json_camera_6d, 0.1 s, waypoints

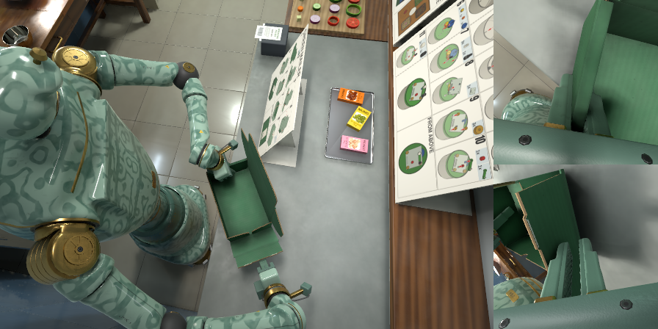R 48 295 820, -21 -34 92, 27 88 39, 10. L -59 20 1011, 37 25 89, 34 86 -38, 9. Base. Camera 975, -4 -37 -93
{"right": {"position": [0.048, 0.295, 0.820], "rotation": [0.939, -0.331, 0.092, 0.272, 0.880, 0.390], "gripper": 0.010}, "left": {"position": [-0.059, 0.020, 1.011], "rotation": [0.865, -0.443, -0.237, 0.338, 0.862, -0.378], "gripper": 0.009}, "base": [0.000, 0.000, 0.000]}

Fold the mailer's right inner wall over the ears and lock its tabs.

{"right": {"position": [0.040, 0.273, 0.828], "rotation": [0.942, -0.325, 0.084, 0.252, 0.851, 0.461], "gripper": 0.033}, "left": {"position": [-0.058, 0.023, 1.014], "rotation": [0.864, -0.447, -0.231, 0.346, 0.862, -0.371], "gripper": 0.000}, "base": [0.000, 0.000, 0.000]}
